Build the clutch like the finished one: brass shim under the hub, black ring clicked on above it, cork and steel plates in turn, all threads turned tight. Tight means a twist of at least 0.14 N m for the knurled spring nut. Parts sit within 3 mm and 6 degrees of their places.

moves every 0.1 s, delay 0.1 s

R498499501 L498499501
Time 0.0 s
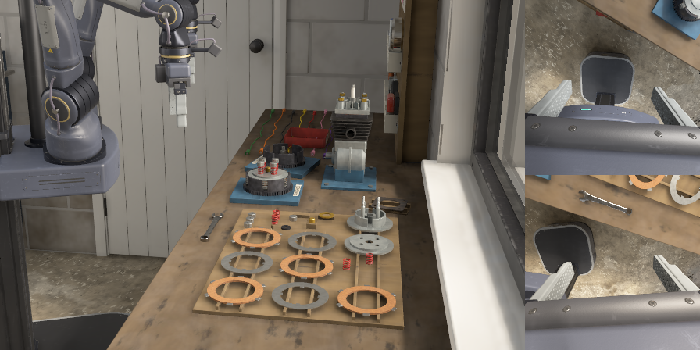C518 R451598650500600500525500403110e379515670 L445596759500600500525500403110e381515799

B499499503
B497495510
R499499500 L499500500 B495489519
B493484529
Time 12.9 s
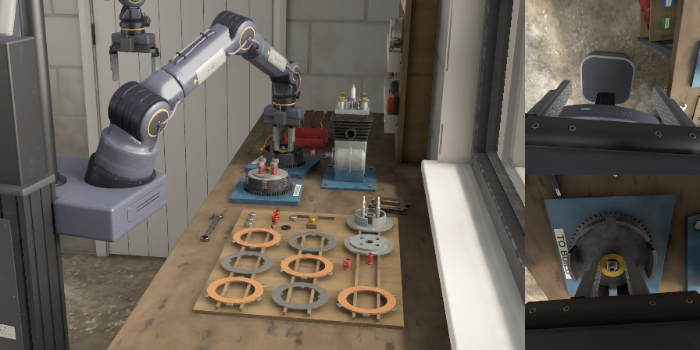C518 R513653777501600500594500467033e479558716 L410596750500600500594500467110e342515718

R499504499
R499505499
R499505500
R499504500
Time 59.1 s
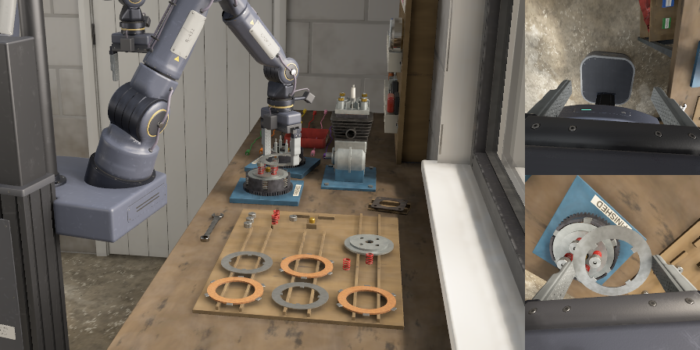C518 R509638710500600499561499420106e467522674 L410596750500600500594500467110e342515719

R488497554501503500500
R489497554500503500500
R490497555500503500500
R493497555501503500500
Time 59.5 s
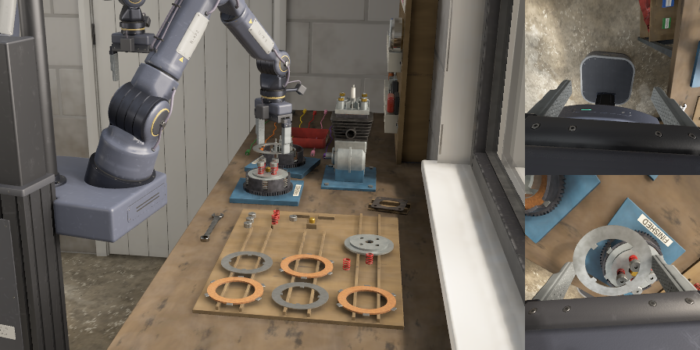C518 R504637734500600499557499418106e467526687 L410596750500600500594500467110e342515719

R497497554501503500500
R506498554501503500500
R514498552501503500500
R519500549
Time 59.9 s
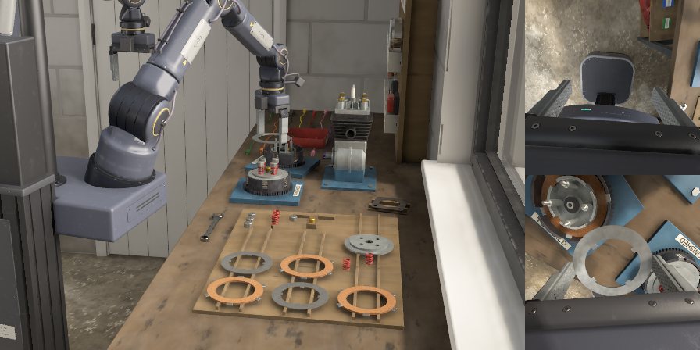C518 R505637757500600500553500415106e467533702 L410596750500600500594500467110e342515718

R519502546500502499500
R516506537500502499500
R511508525
R506505512
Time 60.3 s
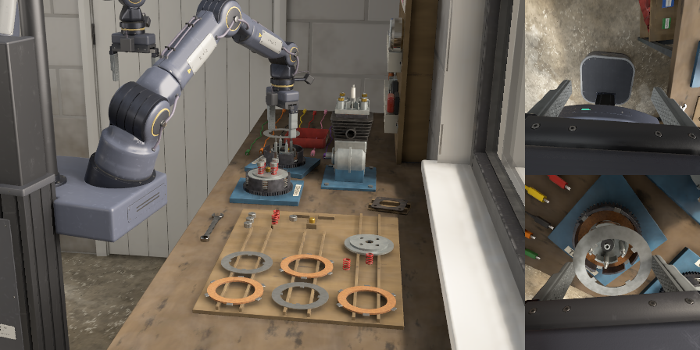C518 R512639775500600499551499414106e470548715 L410596750500600500594500467110e342515718

hold
hold
hold
R498501500
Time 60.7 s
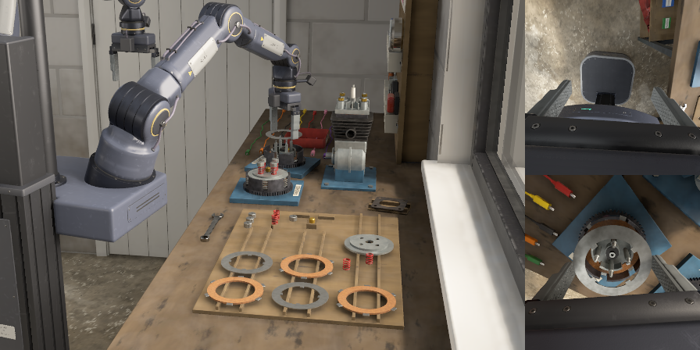C518 R513640777500600500551500414106e471551718 L410596750500600500594500467110e342515718

R499504499
R499509499
R499513499
R499515499
